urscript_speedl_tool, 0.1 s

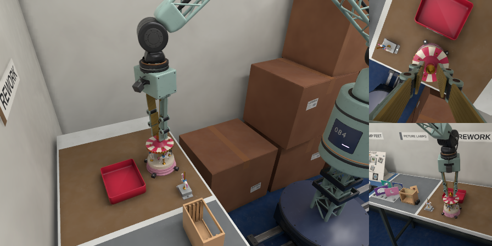R -91 503 726, 0 100 0, -69 0 73, 32. Camera 668, 0 54 84, 100 0 0

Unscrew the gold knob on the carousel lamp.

speedl(in_tool([0.001, 0.001, 0.005, -0.05, 0.07, 1.32]), a=5)
rq_move(240)
